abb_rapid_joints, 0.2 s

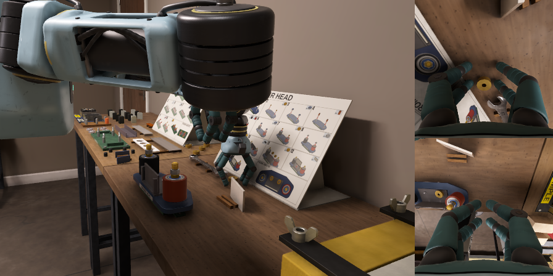R joints 80 61 -66 130 -84 104 -24, 364 -199 205, 0 0 -100, 5 -100 0, 6, tips 19 -11 131, 19 11 131, -19 11 131, -19 -11 131. L joints 81 1 -101 49 -90 75 -153, 557 8 17, 0 0 -100, -93 37 0, 39, tips 19 28 131, 19 -27 131, -19 -28 131, -19 27 131. Torso joints 735. Base. Camera 62 -745 334, 46 86 -21, 88 -47 3
T_ROB_R: MoveAbsJ [79.9,60.5,-66.1,129.7,-84.3,104.5,-23.9], vmax, fine, tool0;
T_ROB_R: g_MoveTo 6.4;
T_ROB_R: Set_thumb [18.7,-11.5,131.2];
T_ROB_R: Set_index [18.6,11.1,131.3];
T_ROB_R: Set_middle [-18.6,11.3,130.8];
T_ROB_R: Set_ring [-18.6,-11.1,130.8];
T_ROB_L: MoveAbsJ [80.7,1.2,-100.6,49.4,-90.1,75.4,-152.8], vmax, fine, tool0;
T_ROB_L: g_MoveTo 38.9;
T_ROB_L: Set_thumb [18.7,27.8,131.3];
T_ROB_L: Set_index [18.6,-27.3,131.2];
T_ROB_L: Set_middle [-18.6,-27.5,131.3];
T_ROB_L: Set_ring [-18.6,27.3,131.2];
Set_torso [734.8];
Set_base [0.0,0.0,0.0];

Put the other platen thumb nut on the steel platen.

T_ROB_R: g_MoveTo 6.8;
T_ROB_R: Set_thumb [19.1,-11.7,131.0];
T_ROB_R: Set_index [18.6,11.7,130.9];
T_ROB_R: Set_middle [-18.6,11.8,131.6];
T_ROB_R: Set_ring [-18.6,-11.2,130.8];
T_ROB_L: MoveAbsJ [80.8,1.4,-100.6,49.8,-90.1,75.5,-152.6], vmax, fine, tool0;
T_ROB_L: Set_thumb [18.7,27.8,131.6];
T_ROB_L: Set_index [18.6,-27.1,131.5];
T_ROB_L: Set_middle [-18.6,-27.3,131.5];
T_ROB_L: Set_ring [-18.6,27.1,131.5];
